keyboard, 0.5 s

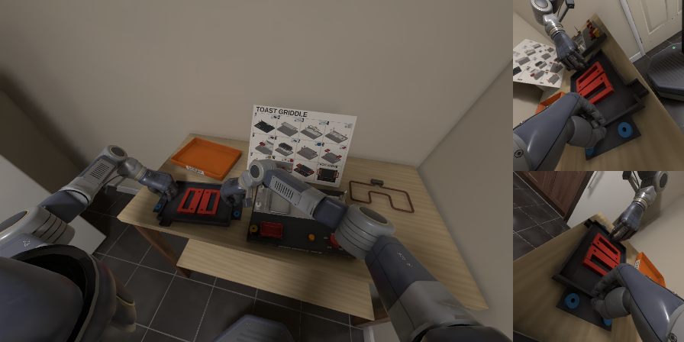R -93 607 422, 1 100 7, -98 -1 19, 1, tips 15 38 124, 21 54 126, 4 56 125, -12 57 122, -28 52 110. L -360 607 449, 0 100 7, -100 0 2, 1, tips 15 -38 124, 22 -54 126, 4 -56 125, -13 -57 122, -27 -51 109. Base. Camera 628, 0 71 70, 100 0 0

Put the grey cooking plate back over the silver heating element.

R> r35 x1 thumb 0 1 0 index 0 -1 -1 middle 0 -2 -1 little 0 -2 0 L> a1 r34 w1 x1 ring 0 1 -1
